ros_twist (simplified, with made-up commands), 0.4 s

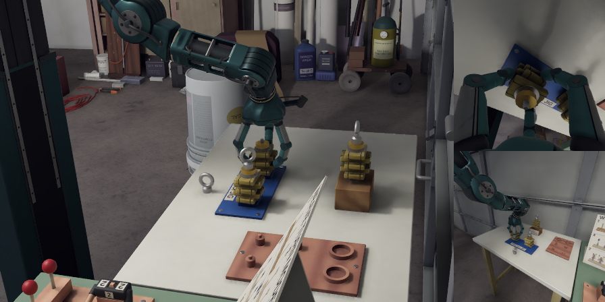R 499 143 51, 1 -1 -100, 29 -96 1, 56, tips 0 -38 152, 27 16 151, -34 20 152. Base. Camera 1071 -977 647, -47 78 -42, 87 49 -5

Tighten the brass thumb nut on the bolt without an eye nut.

twist: {linear: {x: -0.001, y: 0.000, z: 0.000}, angular: {x: -0.01, y: 0.01, z: 0.01}}
gripper: {position: 0.076}
thumb: {thumb_x: 0.000, thumb_y: -0.005, thumb_z: -0.001}
index: {index_x: 0.004, index_y: 0.004, index_z: -0.001}
middle: {middle_x: -0.007, middle_y: 0.005, middle_z: -0.001}
cmd_vel: {linear: {x: 0.000, y: 0.000}, angular: {z: 0.000}}
